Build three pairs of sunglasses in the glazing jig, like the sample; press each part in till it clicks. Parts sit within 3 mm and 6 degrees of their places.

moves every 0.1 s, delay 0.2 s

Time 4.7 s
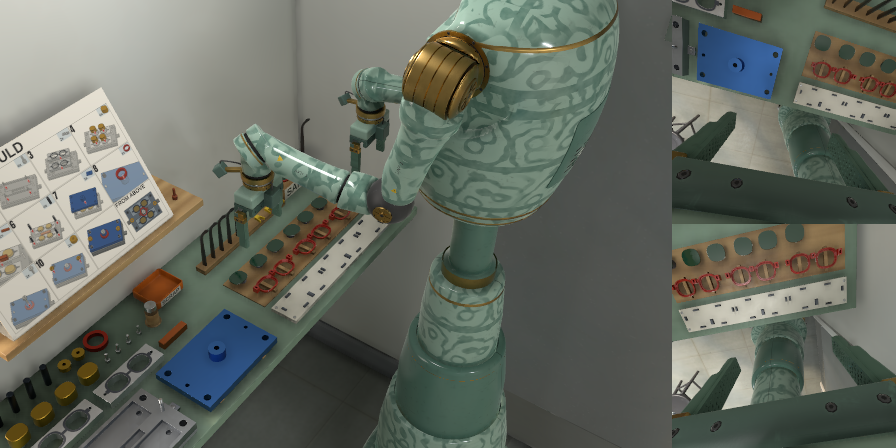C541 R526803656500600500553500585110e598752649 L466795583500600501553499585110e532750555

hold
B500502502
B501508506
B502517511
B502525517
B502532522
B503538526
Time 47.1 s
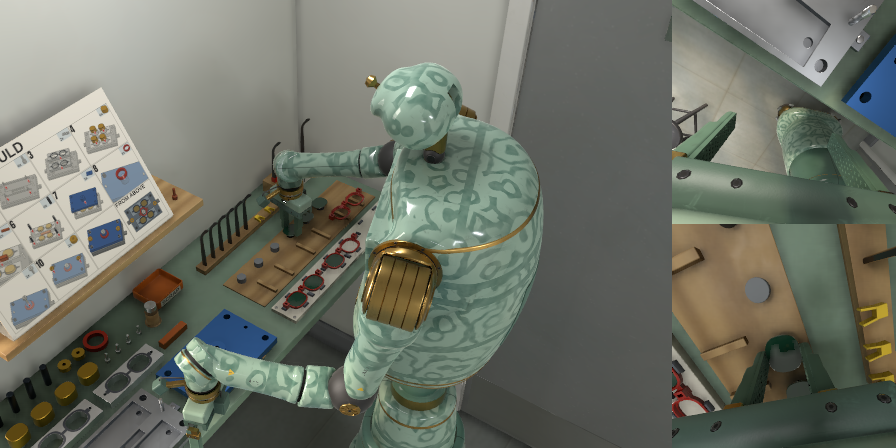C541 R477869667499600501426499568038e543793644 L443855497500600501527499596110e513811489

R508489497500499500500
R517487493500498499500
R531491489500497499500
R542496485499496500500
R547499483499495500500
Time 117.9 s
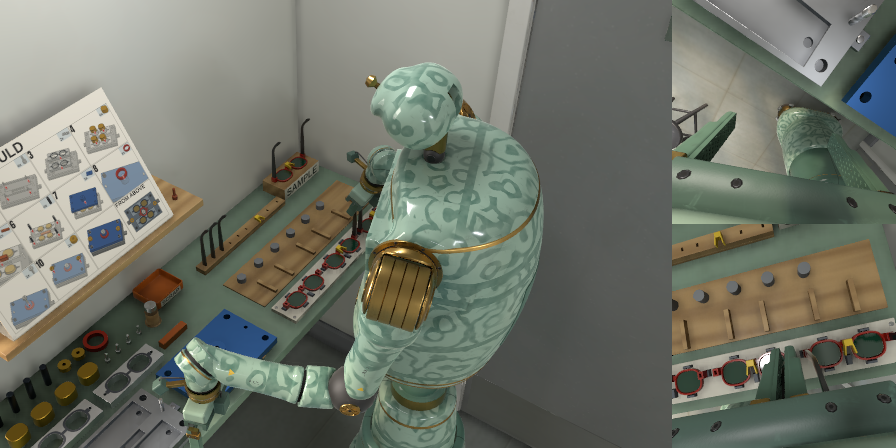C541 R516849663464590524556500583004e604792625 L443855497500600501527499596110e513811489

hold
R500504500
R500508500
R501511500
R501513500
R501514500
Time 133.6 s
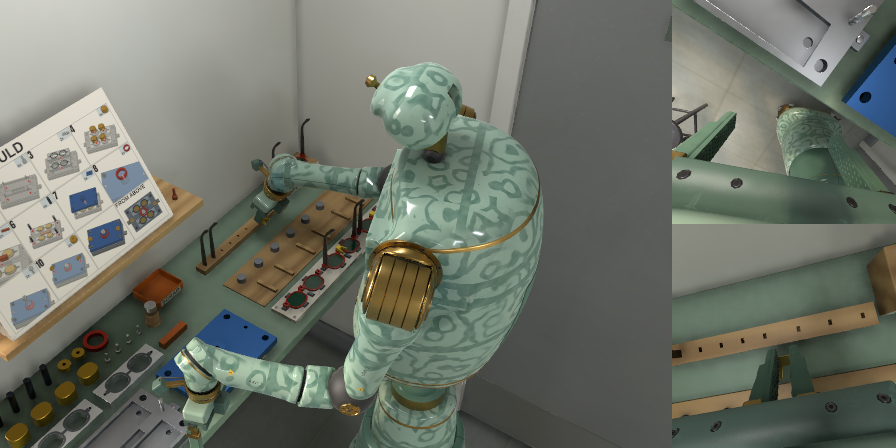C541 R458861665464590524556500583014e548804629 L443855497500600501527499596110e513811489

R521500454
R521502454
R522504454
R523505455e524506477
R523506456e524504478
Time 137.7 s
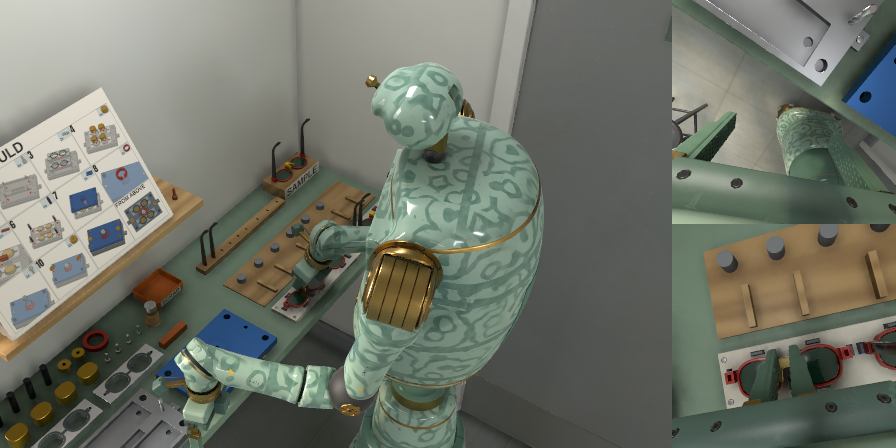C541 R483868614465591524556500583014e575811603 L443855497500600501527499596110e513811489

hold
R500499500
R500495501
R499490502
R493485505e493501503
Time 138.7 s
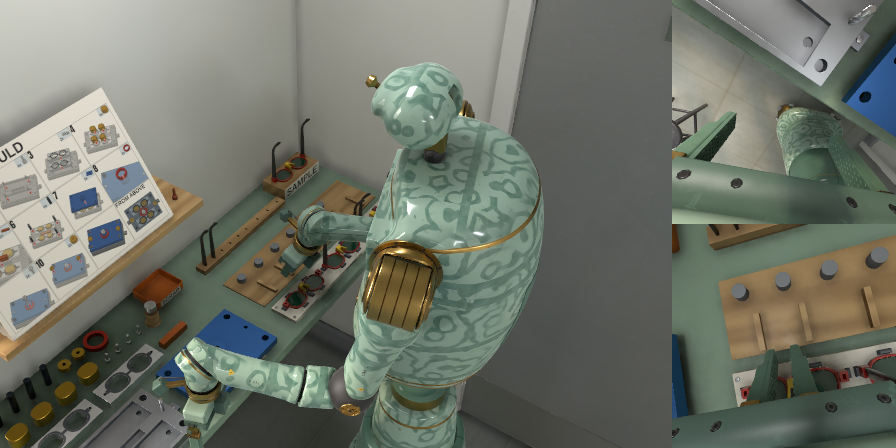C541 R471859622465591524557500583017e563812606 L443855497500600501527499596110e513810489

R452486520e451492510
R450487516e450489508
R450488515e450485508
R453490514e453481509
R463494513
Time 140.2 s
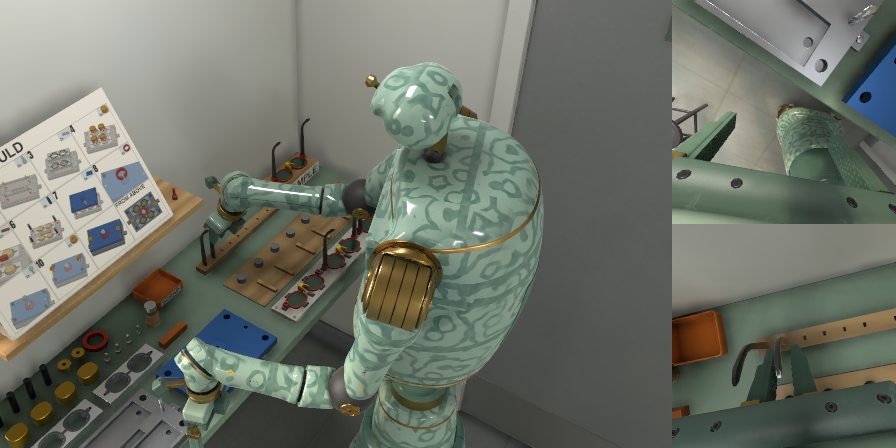C541 R428851640465590524557500582017e520798615 L443855497500600501527499596110e513810489

R492501505
R496500502
R499499501
hold
R500500500500501500483
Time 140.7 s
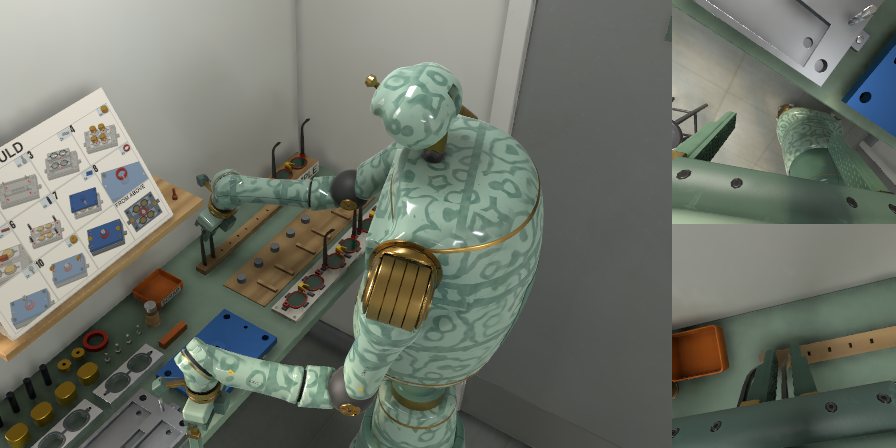C541 R424852643465590524557500582017e515794616 L443855497500600501527499596110e513810489

R500500500
hold
hold
hold
R500496500
R500492500
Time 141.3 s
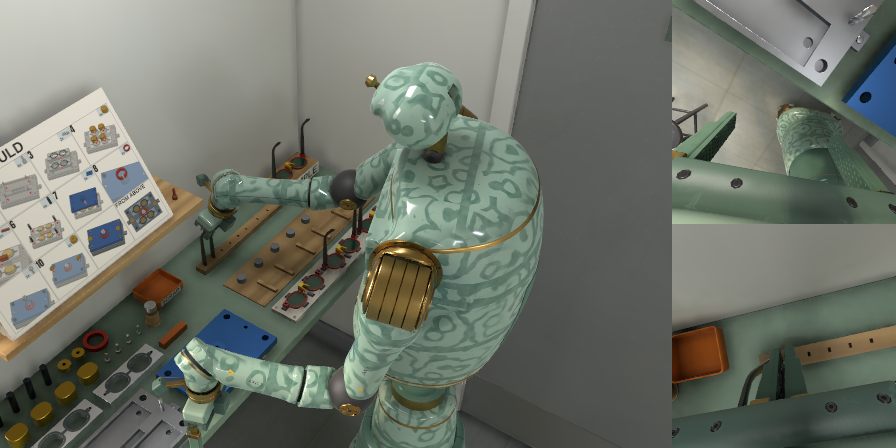C541 R424852643465590524557500582004e514794616 L443855497500600501527499596110e513810489

R501489500
R502487499
R511487497
R522489495
R537492493
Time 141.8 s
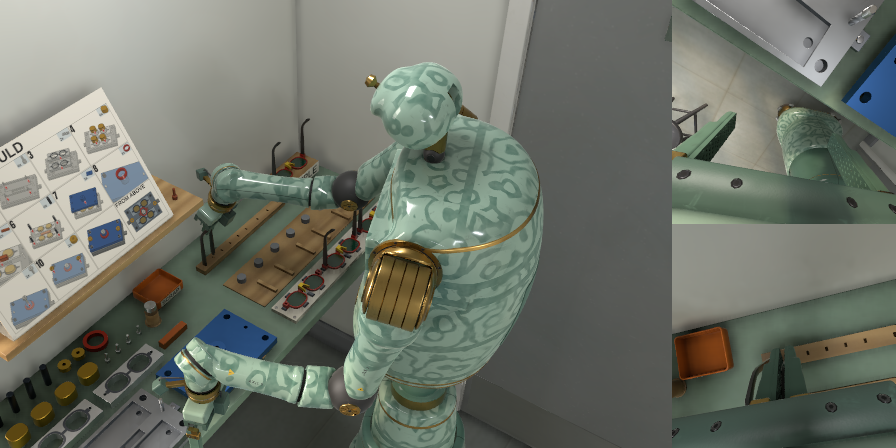C541 R426847642465590524557500582004e517796616 L443855497500600501527499596110e513810489

R548495490e545526496
R554497489
R553499488
R554499488
R554499488
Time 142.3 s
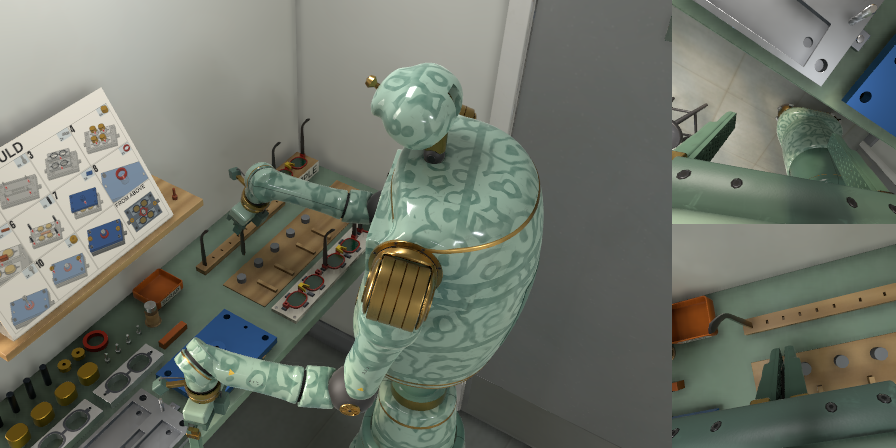C541 R451844637464590525557500582004e541808613 L443855497500600501527499596110e513811489

R554499489
R553499489e550503492
R553499489500499499500e552499494
R551499489e551495493
R540500491e540493494
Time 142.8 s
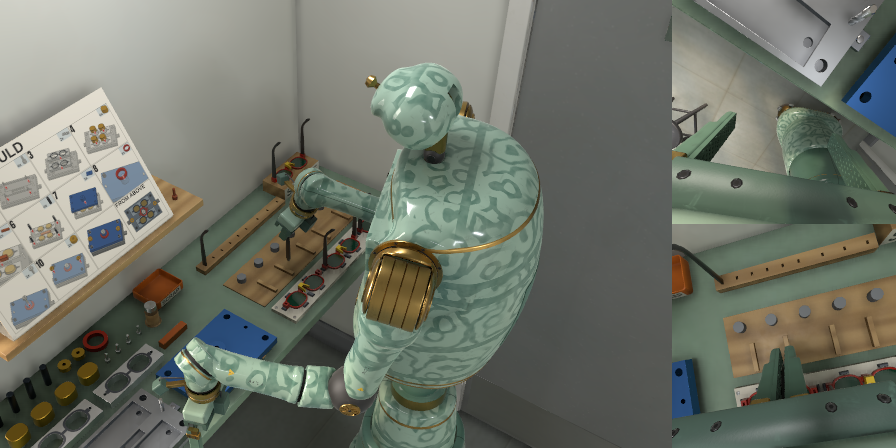C541 R480843631464590525557500582004e569812608 L443855497500600501527499596110e513811489

R528501494e529494496
R515501497e514497498
Re504499499
hold
hold
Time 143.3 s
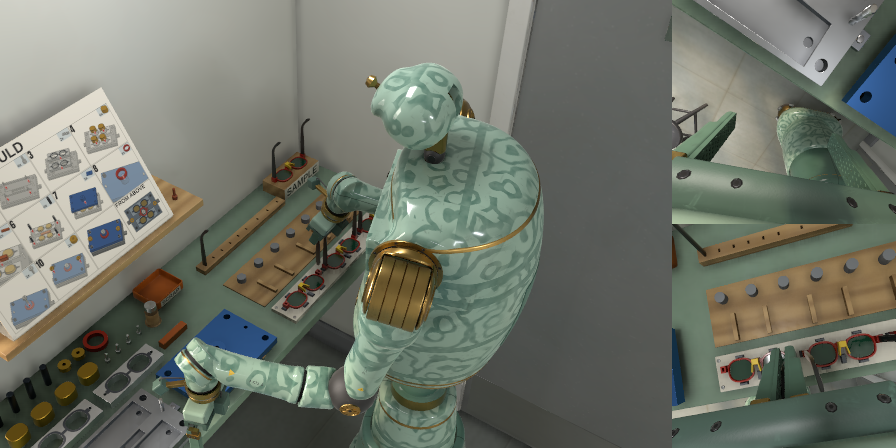C541 R493843628465590525556499583004e583809606 L443855497500600501527499596110e513811489

R501506499499501500500
R501511499
R501510500
R501508500
R500507500
R500505500
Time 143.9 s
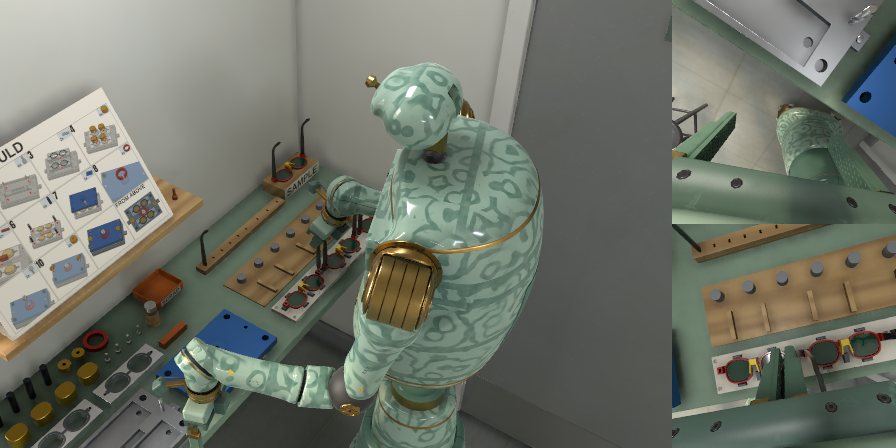C541 R493847628465591524557500582004e583809606 L443855497500600501527499596110e513811489

R500504500
R500503500
hold
hold
hold
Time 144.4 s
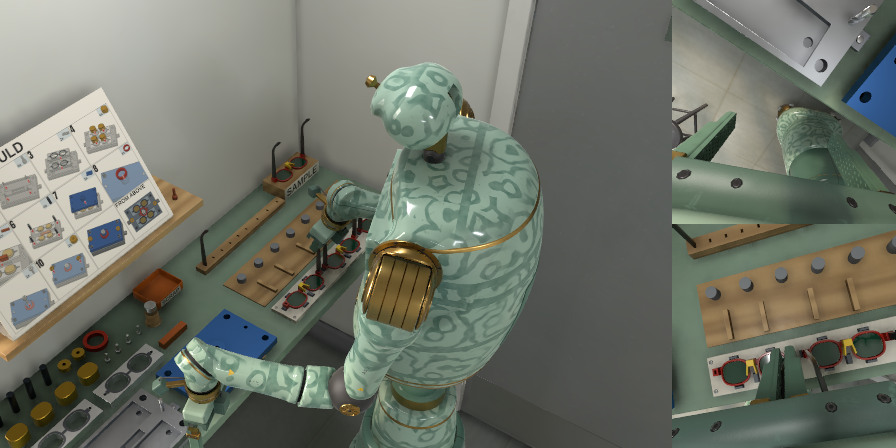C541 R493849628465591524557500582004e584809606 L443855497500600501527499596110e513811489

R501504500
R501508500
R500510500
R500512500
R500513500
R500512500
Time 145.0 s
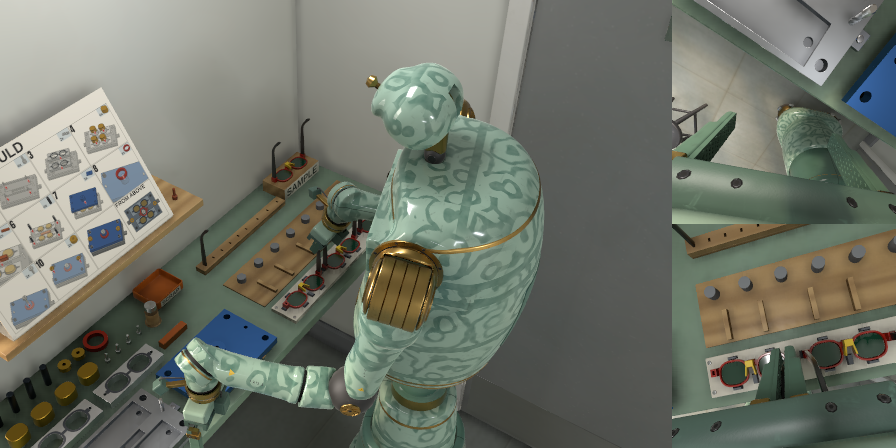C541 R493850628465590525557500582004e584808607 L443855497500600501527499596110e513810489

R500506500
R500500500
R500498500
R500496500
hold
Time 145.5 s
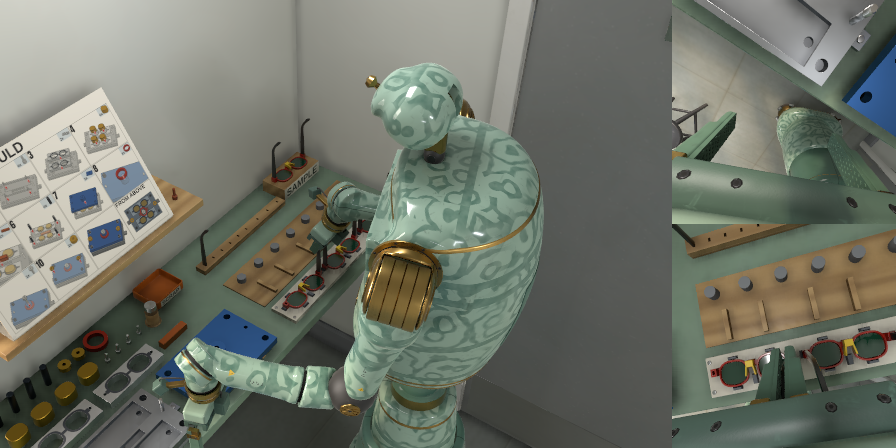C541 R493850628465591524557500582004e584809606 L443855497500600501527499596110e513811489

hold
hold
R500501500
R500502499
hold
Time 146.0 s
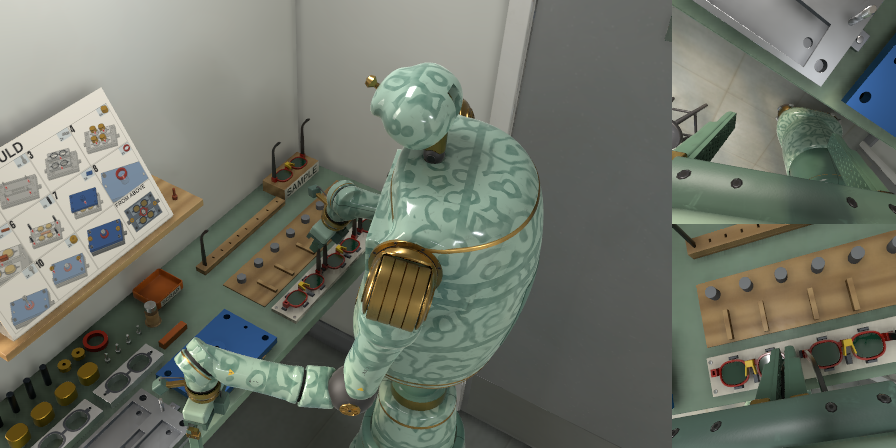C541 R493850628465591524557500582004e584809606 L443855497500600501527499596110e513811489

R500501500500500500510
R500501500500500500509
R500499500
R499495501
R497491503e495501503
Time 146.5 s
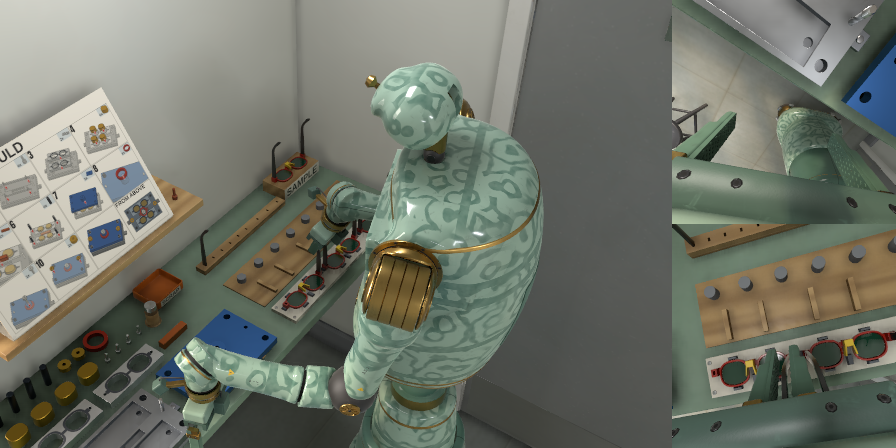C541 R493850628465591524557500582013e584809606 L443855497500600501527499596110e513811489

R491489506e488502505
R485491509
R482497507
R479503503500500500504
R469504499
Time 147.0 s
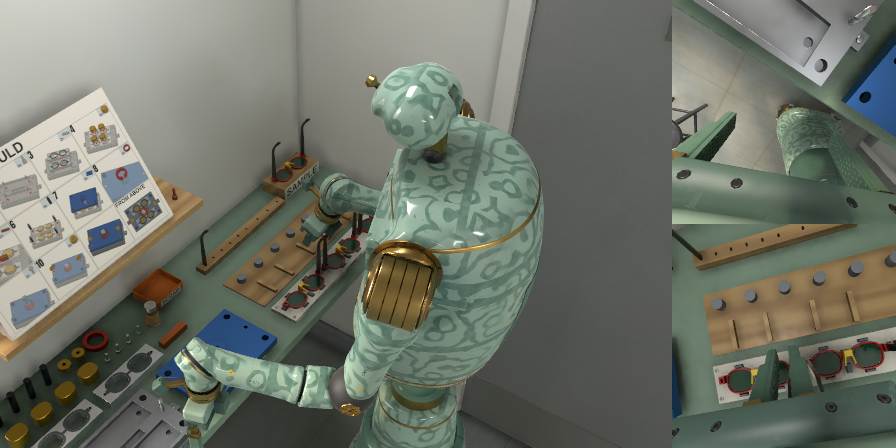C541 R487846631465591524557500582013e577810608 L443855497500600501527499596110e513811489

R459503497
R453502496
R451502496
R452501496e454495504
R452501496
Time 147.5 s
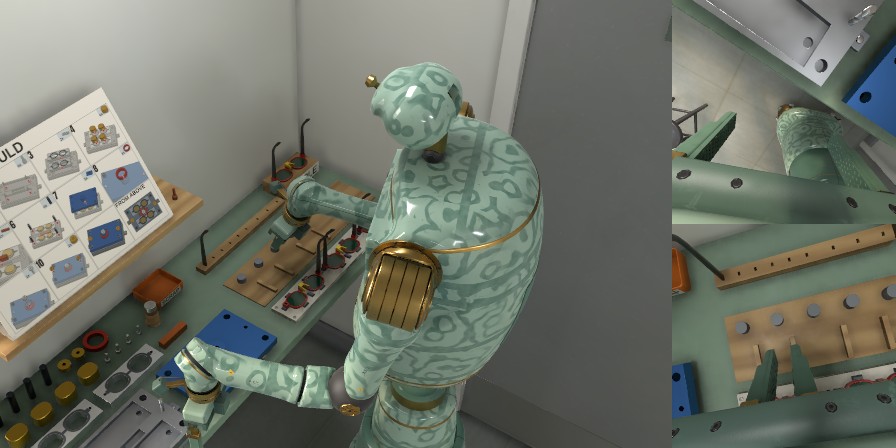C541 R465848630466591524557500582017e555812607 L443855497500600501527499596110e513811489

R452501496
R452502496
R452502499
R455502501500499501500
R467502504
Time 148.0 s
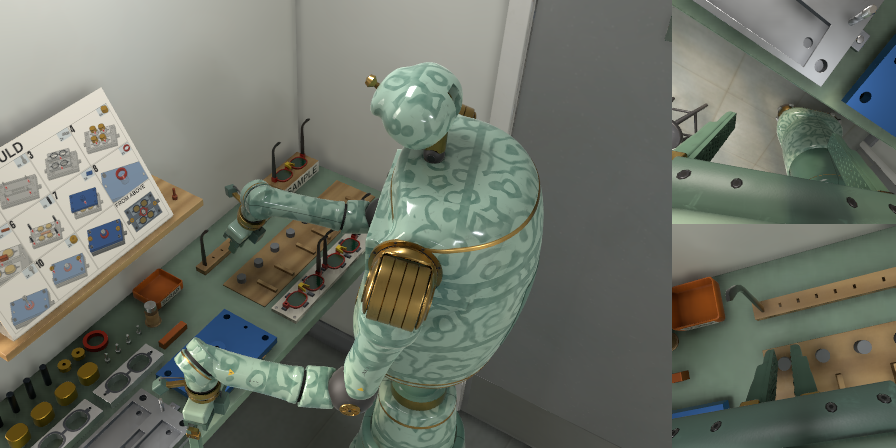C541 R438850628466591524558500582017e529805608 L443855497500600501527499596110e513810489

R479502506
R490501504
hold
hold
hold
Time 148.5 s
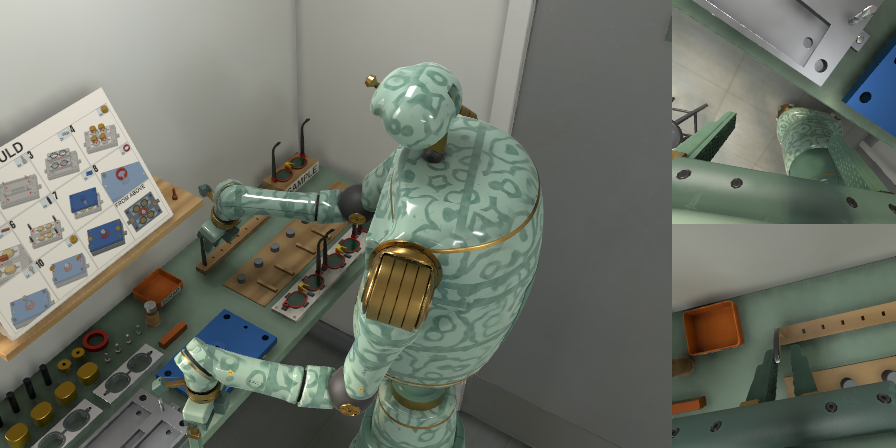C541 R428850630465591524557500582017e519799610 L443855497500600501527499596110e513810489

R496501504
R490503508
R486503511
R484503511
R487502509
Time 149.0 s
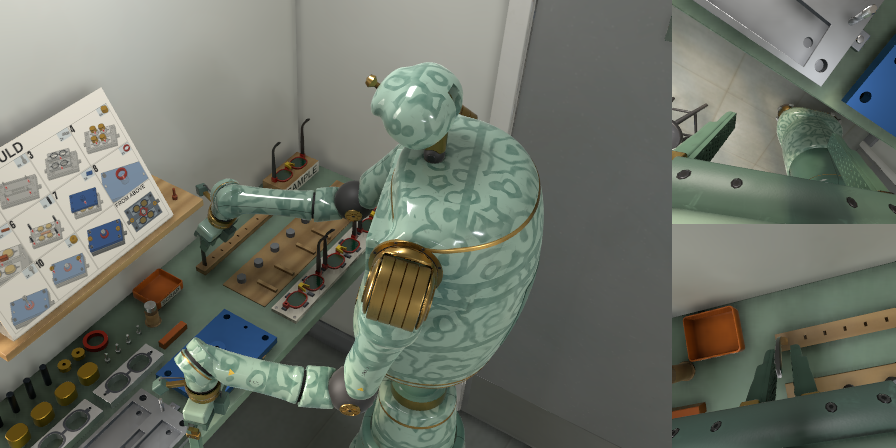C541 R424852633465591524557500582017e515796611 L443855497500600501527499596110e513810489

R492501505
R497500502
R499500501
hold
hold
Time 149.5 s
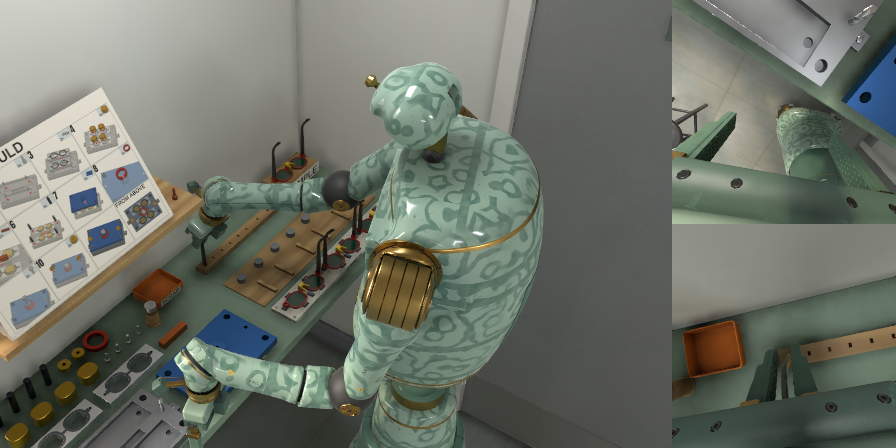C541 R420853635465591524557501582017e510791612 L443855497500600501527499596110e513810489

R500499500500501500483
hold
hold
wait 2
R500496500
R500492500
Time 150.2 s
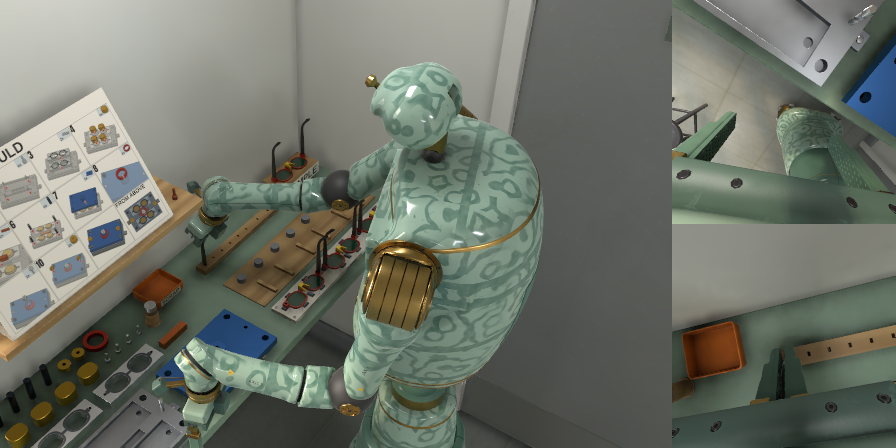C541 R419853636465591524558500582004e509791612 L443855497500600501527499596110e513810489

R501489500
R502488499
R508487494
R517488488
R528491481e530524493
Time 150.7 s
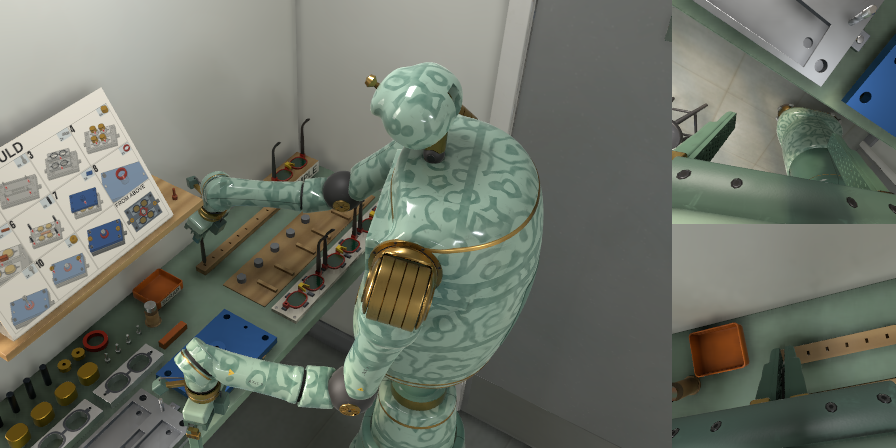C541 R420848635465591524558501582004e512793612 L443855497500600501527499596110e513810489

R537495475
R542498473
R543499471
R543499471
R543498471
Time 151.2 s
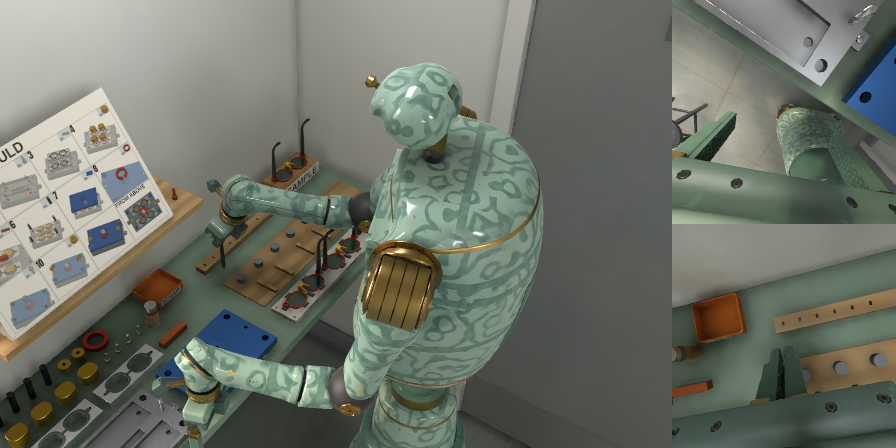C541 R438844623465590524557501582004e531807604 L443855497500600501527499596110e513811489

R542498471
R542499471e539508481
R541499472e538505484
R540499473
R532500479
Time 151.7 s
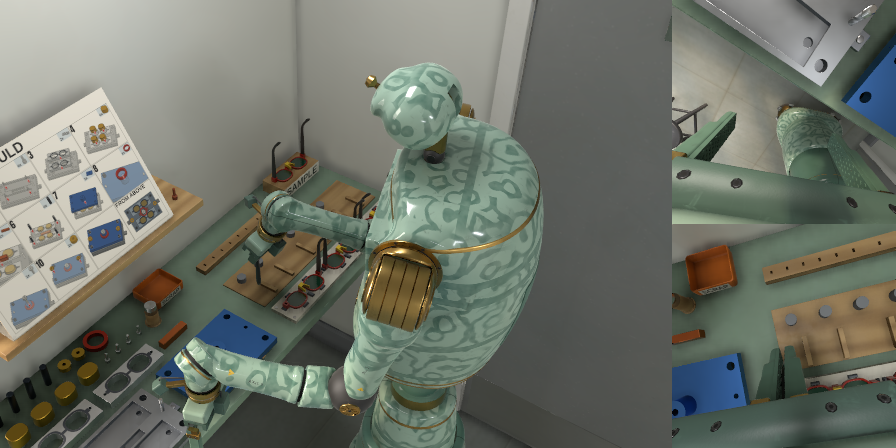C541 R461843608465590524557500582004e553812593 L443855497500600501527499596110e513810489

R521501486
R510502492
R503501497
hold
hold
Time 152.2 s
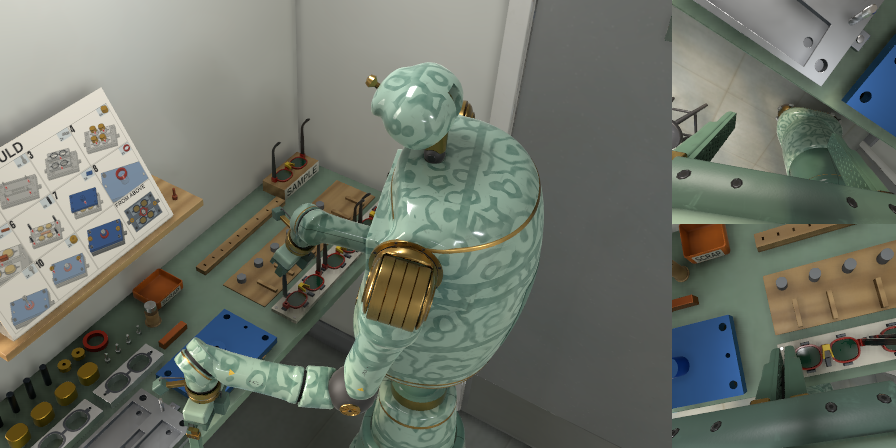C541 R473843600465591525557500582004e562813589 L443855497500600501527499596110e513810489

R501505500
R501510501
R501511501
R500509500
R500506499
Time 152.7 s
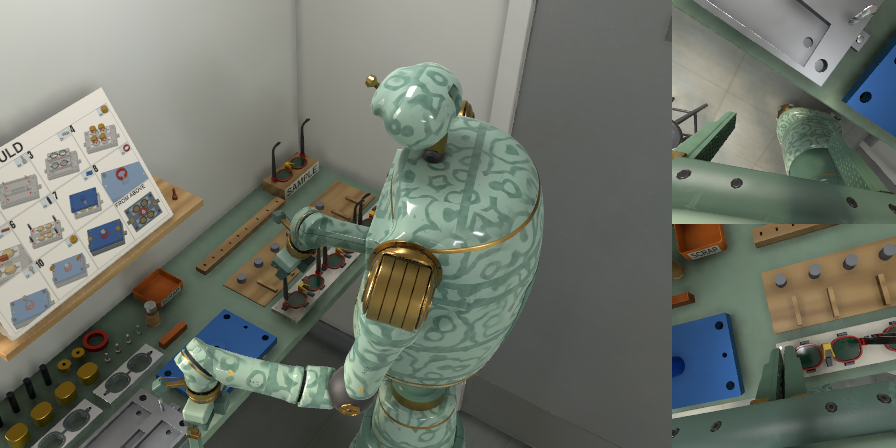C541 R474847600466591524557500582004e563813590 L443855497500600501527499596110e513810489

R500504499
R500504500
R500503500
R500502500
hold
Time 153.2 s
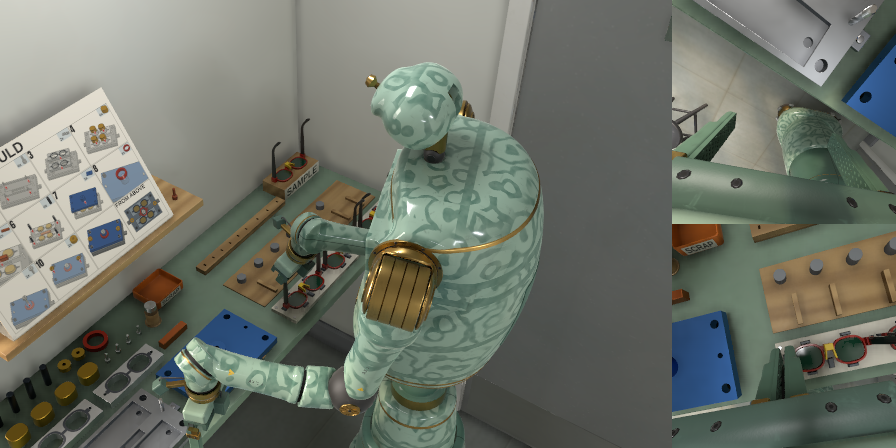C541 R473849600466591525557500582004e564813591 L443855497500600501527499596110e513810489

hold
hold
R501503500
R501508500
R500510500
R500513500e500501508
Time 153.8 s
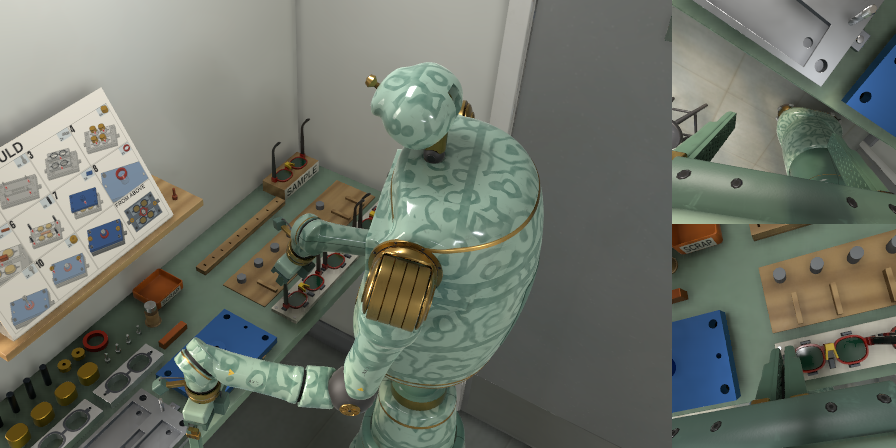C541 R474850600465590525557500582004e564813592 L443855497500600501527499596110e513810489

R500513501
R501512501
R501506501
R500500501
R500498501
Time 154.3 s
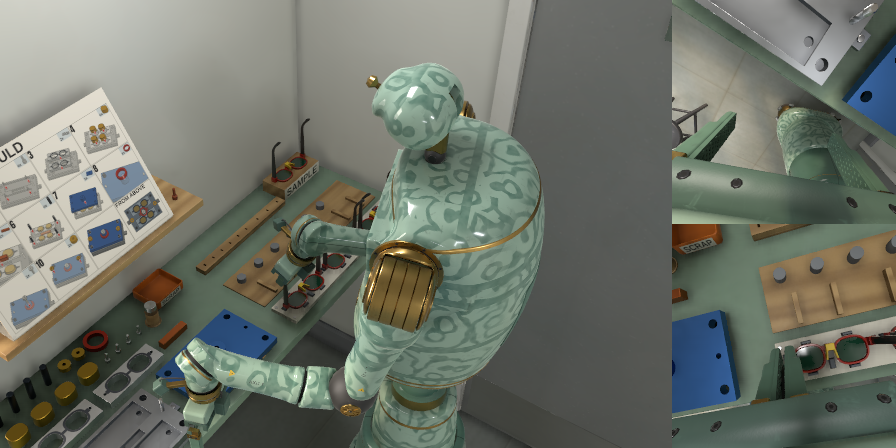C541 R474851600465590525558500582004e564813592 L443855497500600501527499596110e513811489

R500496500
hold
hold
hold
R500501500
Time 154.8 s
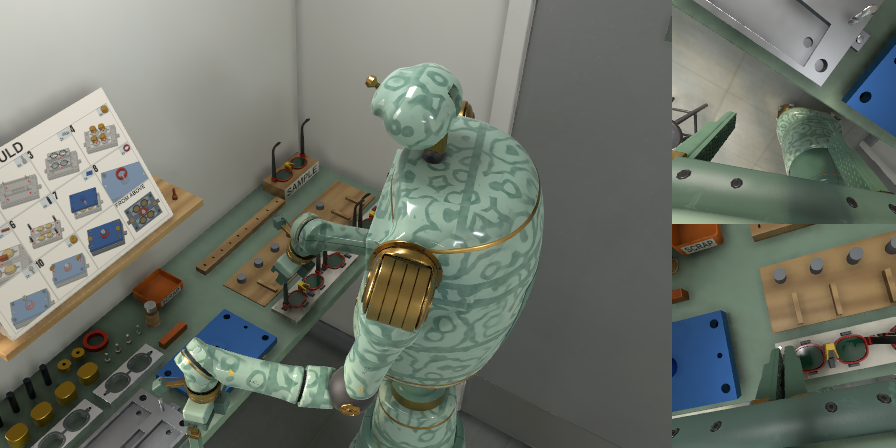C541 R473850600465591524557500582004e564813592 L443855497500600501527499596110e513811489

R501502500
R501502500
R500501500500500500510
R500500500500500500509
hold
hold
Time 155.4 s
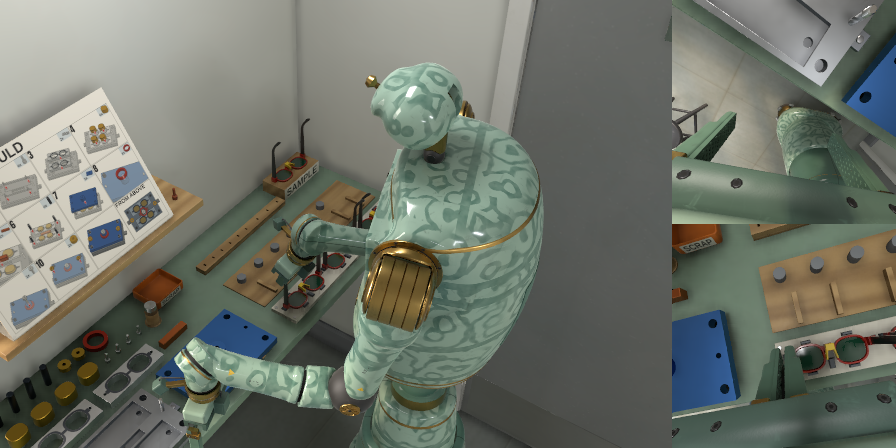C541 R473850600465591524557500582014e564813592 L443855497500600501527499596110e513811489

R500499500
R499495501
R496490503
R489486508
R481482513500500500540
R475475519500500500540e468498501
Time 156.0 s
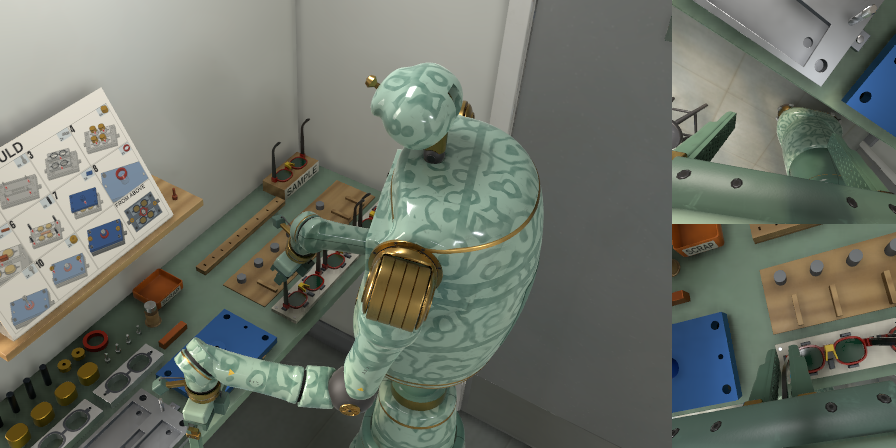C541 R472848601465591524557500582013e561813591 L443855497500600501527499596110e513811489

R473467524500500500540e463496502
R478464530500500500540e465495503
R485466534500500500540e469494506
R491475530501500500540
R495483522501500500517
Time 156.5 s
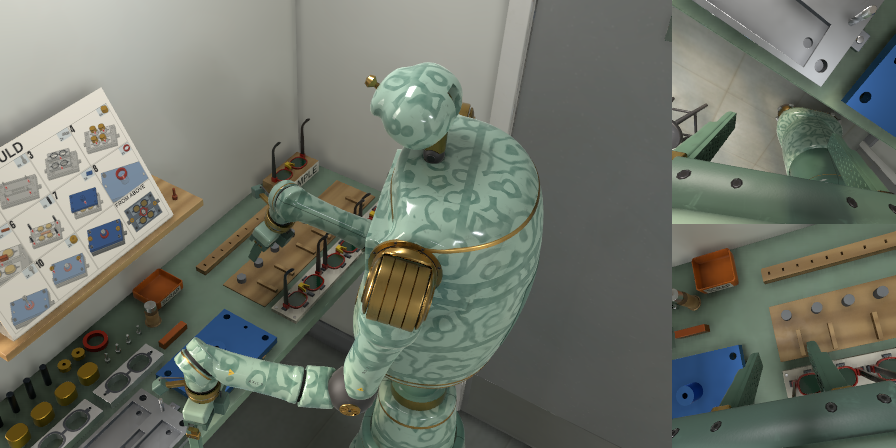C541 R460832614465591524557500582084e543811592 L443855497500600501527499596110e513811489

R498491512
hold
hold
hold
hold
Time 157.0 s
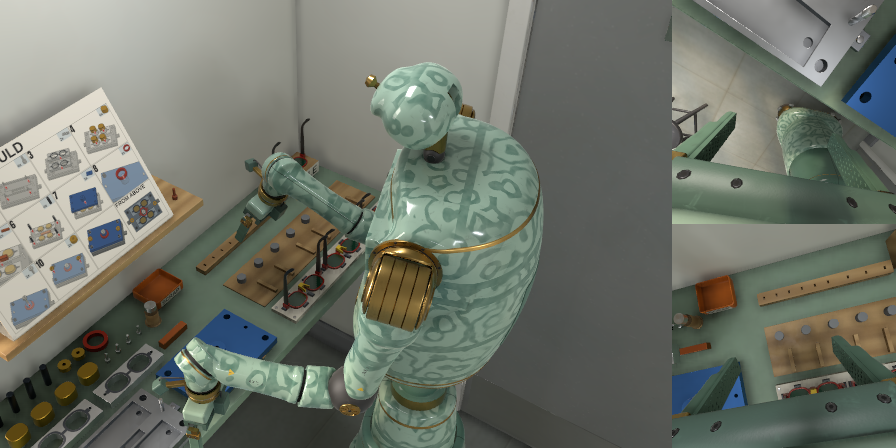C541 R458825622465591524557500582110e539810594 L443855497500600501527499596110e513811489

hold
hold
hold
hold
hold
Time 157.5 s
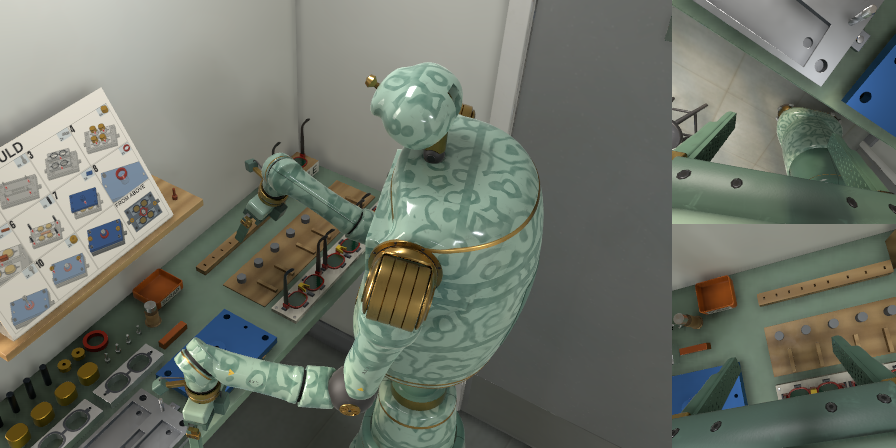C541 R458825622465591524557500582110e539810594 L443855497500600501527499596110e513810489

hold
hold
hold
hold
hold
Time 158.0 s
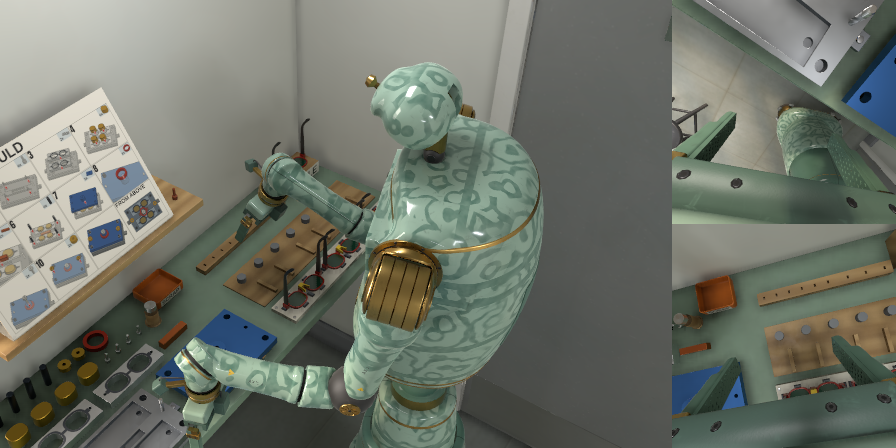C541 R458825622465591524557500582110e539810594 L443855497500600501527499596110e513810489

done
